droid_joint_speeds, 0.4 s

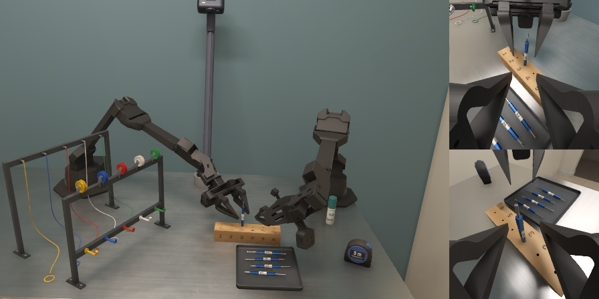R joints 67 41 73 123 -21 69, 376 129 83, 58 60 -55, 71 -71 -2, 43. L joints 19 39 70 47 99 59, 434 188 110, -57 -56 -60, -70 71 0, 33. Camera 1416 85 671, -94 -1 -34, -2 100 3

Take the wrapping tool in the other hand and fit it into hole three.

[0.07, -0.41, 0.39, -0.17, -0.03, 0.19, 0.35, -0.05, 0.02, -0.13, -0.01, 0.11, 0.04, 0.51]
